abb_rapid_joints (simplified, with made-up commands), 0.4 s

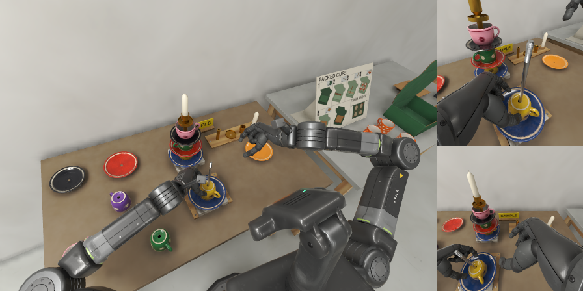R joints 141 47 -88 119 -95 69 -78, 511 -63 249, 10 57 -82, 98 -18 0, 32, tips 15 15 125, 16 79 126, 6 43 75, -10 40 66, -21 39 60. L joints 103 58 -74 129 72 -57 80, 494 83 98, -7 -57 -82, -99 12 0, 36, tips 15 -12 125, 15 -81 125, 6 -44 74, -10 -40 66, -21 -39 59. Torso joints 97. Base. Camera 130 230 786, 58 -30 -76, -35 -93 10
T_ROB_R: MoveAbsJ [141.4,46.8,-88.1,119.3,-94.6,68.8,-77.9], v10, fine, tool0;
T_ROB_R: g_MoveTo 31.8;
T_ROB_R: Set_thumb [15.3,14.5,124.9];
T_ROB_R: Set_index [15.6,79.3,125.5];
T_ROB_R: Set_middle [6.0,43.4,74.6];
T_ROB_R: Set_ring [-10.1,39.8,65.9];
T_ROB_R: Set_little [-21.4,39.1,59.7];
T_ROB_L: MoveAbsJ [103.1,58.5,-73.8,128.9,71.8,-57.1,80.3], v10, fine, tool0;
T_ROB_L: g_MoveTo 35.6;
T_ROB_L: Set_thumb [14.9,-11.6,124.7];
T_ROB_L: Set_index [14.9,-80.8,125.3];
T_ROB_L: Set_middle [6.2,-43.6,74.1];
T_ROB_L: Set_ring [-10.2,-40.4,65.7];
T_ROB_L: Set_little [-21.2,-38.8,59.2];
Set_torso [97.3];
Set_base [0.0,0.0,0.0];

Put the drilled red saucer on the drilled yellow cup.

T_ROB_R: MoveAbsJ [139.0,33.4,-91.4,106.2,-99.1,65.7,-76.1], v300, fine, tool0;
T_ROB_R: g_MoveTo 31.7;
T_ROB_R: Set_thumb [15.4,14.4,124.5];
T_ROB_R: Set_index [15.6,79.3,125.6];
T_ROB_R: Set_middle [5.9,43.4,74.7];
T_ROB_R: Set_ring [-10.1,39.9,65.5];
T_ROB_R: Set_little [-21.1,38.9,60.3];
T_ROB_L: MoveAbsJ [101.4,65.3,-71.4,117.4,88.9,-53.1,55.0], v200, fine, tool0;
T_ROB_L: g_MoveTo 30.6;
T_ROB_L: Set_thumb [14.9,-12.4,123.7];
T_ROB_L: Set_index [14.9,-78.6,125.3];
T_ROB_L: Set_middle [6.1,-43.6,75.1];
T_ROB_L: Set_ring [-9.2,-40.2,66.0];
T_ROB_L: Set_little [-21.1,-39.8,59.4];
